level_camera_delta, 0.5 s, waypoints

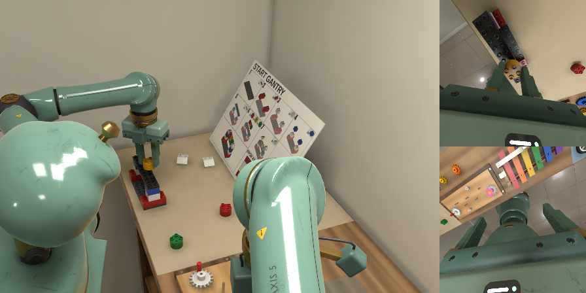R 62 502 366, 0 100 0, 10 0 -99, 110. L -182 707 1030, 2 100 -1, 94 -2 -34, 31. Base. Camera 821, 1 54 84, 100 -1 0

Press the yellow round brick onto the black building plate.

R500500500 L484513516500505501470 B500500500
